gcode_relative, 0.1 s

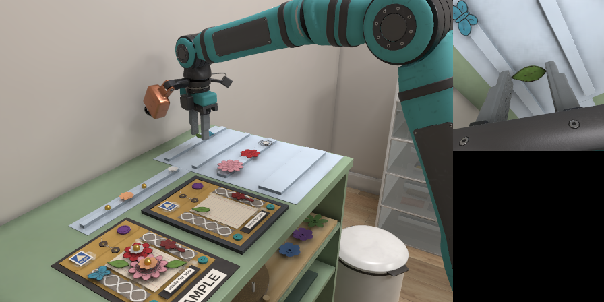R 795 -303 45, 0 0 -100, -87 49 0, 40. Camera 290 671 494, 36 -83 -42, -92 -39 -2

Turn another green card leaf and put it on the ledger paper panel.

G91 G1 X-10.0 Y9.6 Z-0.1 A0.0 B0.0 C-4.0 S34.7
